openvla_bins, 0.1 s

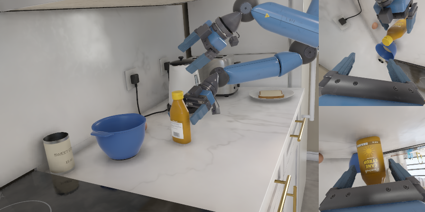R 79 37 1012, -64 64 -43, 65 14 -75, 94. L 87 -151 939, -71 55 44, 19 75 -64, 94. Camera 408, -11 -95 -28

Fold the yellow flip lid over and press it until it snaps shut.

140 116 136 128 128 128 255 131 126 126 128 128 128 255
